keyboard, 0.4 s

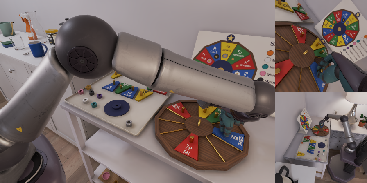R 285 415 380, 9 99 -4, 30 1 95, 4, tips 14 36 124, 24 54 124, 6 57 125, -10 41 59, -21 40 53. Base. Camera 462, -1 55 84, 100 3 0

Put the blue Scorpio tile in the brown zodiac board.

> x4 thumb 0 -1 0
